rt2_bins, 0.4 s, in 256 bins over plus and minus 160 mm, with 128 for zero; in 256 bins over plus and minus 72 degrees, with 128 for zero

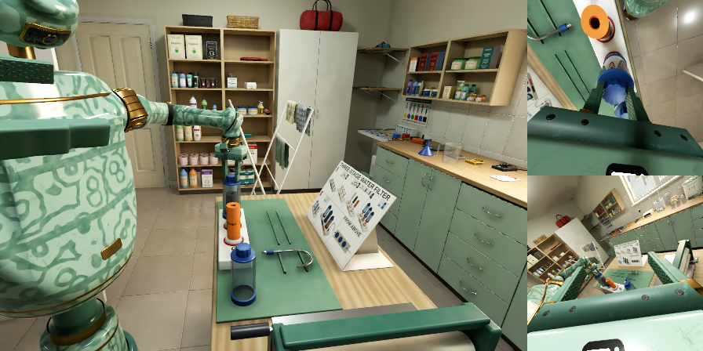R 358 -246 588, 45 89 -7, 82 -44 -36, 110. L 265 484 260, -1 2 -100, -98 20 2, 38. Base. Camera 578 -452 608, -19 93 -33, 98 21 2

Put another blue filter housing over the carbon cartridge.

0 128 128 128 128 128 128 0 128 128 105 128 128 128 185 128 128 128
